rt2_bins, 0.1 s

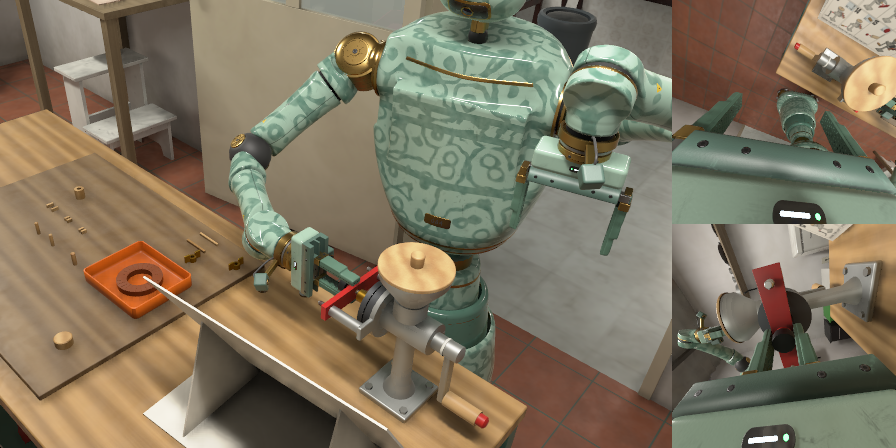R 536 -30 160, 26 97 0, 0 0 -100, 28. L 528 266 379, 0 0 -100, 0 -100 0, 110. Base. Camera 1316 300 879, -74 -35 -57, -45 89 4

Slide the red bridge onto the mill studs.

0 128 128 128 128 128 128 163 128 128 128 128 128 128 0 128 128 128
